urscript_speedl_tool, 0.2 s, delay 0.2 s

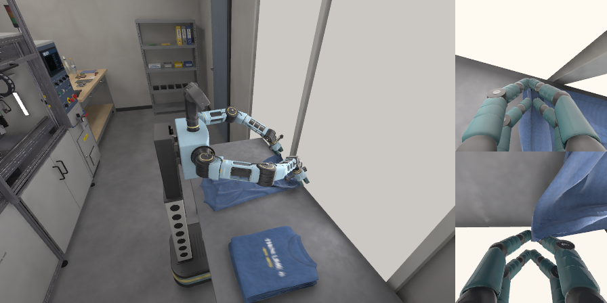R 482 894 979, 49 86 14, -28 0 96, 0, tips 19 -4 131, 19 7 133, -19 3 132, -19 -6 132. L 396 891 1319, 46 84 28, 52 0 -85, 0, tips 18 2 131, 19 -7 133, -19 -5 132, -19 10 132. Base. Camera 1810, 0 56 83, 100 -1 0

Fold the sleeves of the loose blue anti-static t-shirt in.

speedl(in_tool([-0.017, -0.020, 0.002, 0.01, -0.04, -0.01]), a=5) # right
rq_move(255) # right
set_thumb([0.000, 0.000, 0.000]) # right
set_index([0.000, 0.000, 0.000]) # right
set_middle([0.000, 0.000, 0.000]) # right
set_ring([0.000, 0.000, 0.000]) # right
speedl(in_tool([0.007, -0.019, 0.003, -0.02, 0.01, 0.07]), a=5) # left
rq_move(255) # left
set_thumb([0.000, 0.000, 0.000]) # left
set_index([0.000, 0.000, 0.000]) # left
set_middle([0.000, 0.000, 0.000]) # left
set_ring([0.000, 0.000, 0.000]) # left
set_base([0.000, 0.000, 0.00])
